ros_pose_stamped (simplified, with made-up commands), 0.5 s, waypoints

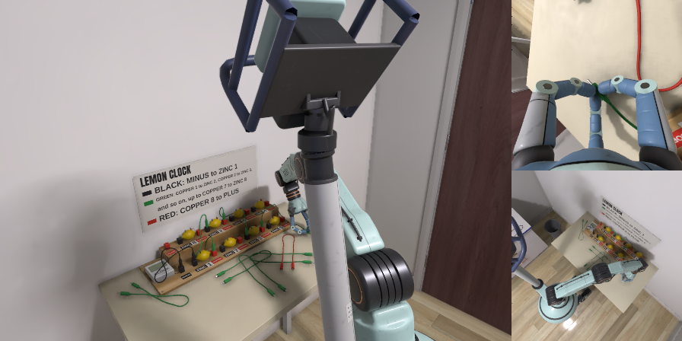R 407 -296 22, -52 2 -85, 85 -3 -52, 7, tips 0 -11 129, 12 4 132, -11 4 132. Base. Camera -300 563 697, 72 -60 -34, -65 -76 -4
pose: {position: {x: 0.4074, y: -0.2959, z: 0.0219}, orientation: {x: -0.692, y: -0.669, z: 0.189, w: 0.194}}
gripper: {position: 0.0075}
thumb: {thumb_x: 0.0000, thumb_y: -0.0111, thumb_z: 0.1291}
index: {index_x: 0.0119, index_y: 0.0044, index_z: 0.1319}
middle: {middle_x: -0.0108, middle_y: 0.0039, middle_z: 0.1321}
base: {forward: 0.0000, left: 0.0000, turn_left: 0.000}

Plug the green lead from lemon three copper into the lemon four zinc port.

pose: {position: {x: 0.4631, y: -0.2759, z: 0.1130}, orientation: {x: -0.673, y: -0.734, z: -0.035, w: 0.081}}
gripper: {position: 0.0000}
thumb: {thumb_x: 0.0000, thumb_y: -0.0092, thumb_z: 0.1291}
index: {index_x: -0.0021, index_y: 0.0004, index_z: 0.1219}
middle: {middle_x: 0.0032, middle_y: -0.0001, middle_z: 0.1211}
base: {forward: -0.0004, left: 0.0001, turn_left: 0.000}
